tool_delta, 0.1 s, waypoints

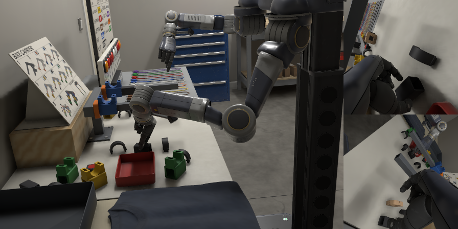R -47 360 1658, -25 97 -1, 5 0 -100, 39, tips 15 10 124, 15 84 126, 6 44 74, -10 40 66, -22 39 59. L -142 518 1166, -33 94 9, -25 0 -97, 25, tips 15 -19 124, 15 -74 125, 6 -44 74, -10 -40 66, -22 -39 60. Base. Camera 560, -3 34 94, 100 8 0

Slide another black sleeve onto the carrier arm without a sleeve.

R501501500500501500501t499500500i500500500m500500499r500500500l500500500 L501500517500500500494t500496500i500505500m500500500r500500500l500499499 B500500500
